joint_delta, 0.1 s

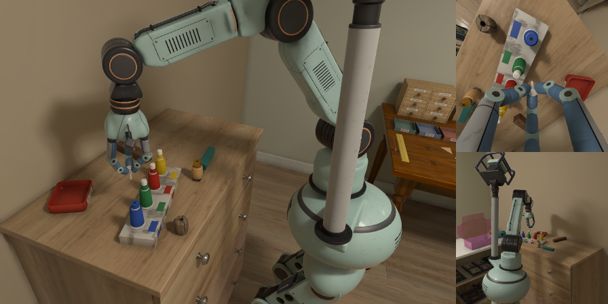R joints -52 28 78 -8 68 31, 359 436 144, 5 1 -100, 92 39 5, 6, tips 0 -10 146, 12 6 146, -9 5 146. Torso joints 287. Base. Camera -140 821 563, 44 -73 -52, -84 -55 6

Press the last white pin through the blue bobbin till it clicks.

R449502501498504552517t500523485i468482474m529483475 B500500500
